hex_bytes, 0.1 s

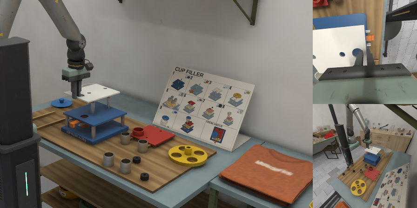R -298 591 1618, -1 100 0, -63 -1 -78, 10. Base. Camera 1590, 2 35 94, 100 -5 0

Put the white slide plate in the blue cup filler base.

8317EE834800800800FFF800800800
